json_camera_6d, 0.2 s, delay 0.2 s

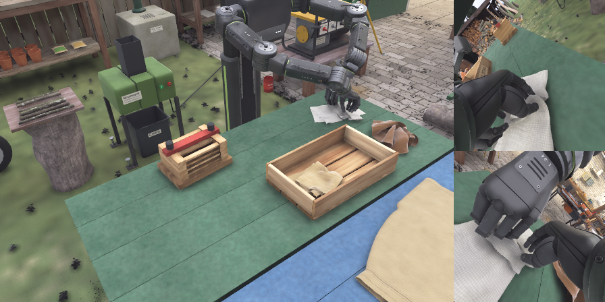R 499 -175 1541, 6 80 60, 84 -36 40, 11, tips 12 29 104, 18 53 105, 4 52 105, -11 49 103, -23 50 91. L 457 -219 1604, 6 79 61, 84 -37 40, 13, tips 13 -27 104, 18 -52 105, 3 -54 105, -11 -48 102, -23 -50 92. Base. Camera 858, -6 -80 -60
{"right": {"position": [0.499, -0.175, 1.541], "rotation": [-0.540, -0.480, 0.691, 0.840, -0.364, 0.403], "gripper": 0.011, "thumb": [0.012, 0.029, 0.104], "index": [0.018, 0.053, 0.105], "middle": [0.004, 0.052, 0.105], "ring": [-0.011, 0.049, 0.103], "little": [-0.023, 0.050, 0.091]}, "left": {"position": [0.457, -0.219, 1.604], "rotation": [-0.545, -0.480, 0.687, 0.836, -0.375, 0.402], "gripper": 0.013, "thumb": [0.013, -0.027, 0.104], "index": [0.018, -0.052, 0.105], "middle": [0.003, -0.054, 0.105], "ring": [-0.011, -0.048, 0.102], "little": [-0.023, -0.050, 0.092]}, "base": [0.000, 0.000, 0.000]}

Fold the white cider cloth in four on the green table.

{"right": {"position": [0.485, -0.190, 1.520], "rotation": [-0.391, -0.536, 0.748, 0.919, -0.277, 0.282], "gripper": 0.025, "thumb": [0.012, 0.020, 0.104], "index": [0.018, 0.057, 0.105], "middle": [0.003, 0.057, 0.105], "ring": [-0.011, 0.057, 0.102], "little": [-0.023, 0.060, 0.091]}, "left": {"position": [0.468, -0.243, 1.594], "rotation": [-0.689, -0.405, 0.601, 0.722, -0.456, 0.521], "gripper": 0.024, "thumb": [0.013, -0.023, 0.104], "index": [0.018, -0.057, 0.105], "middle": [0.003, -0.057, 0.105], "ring": [-0.011, -0.057, 0.102], "little": [-0.023, -0.058, 0.091]}, "base": [0.000, 0.000, 0.000]}
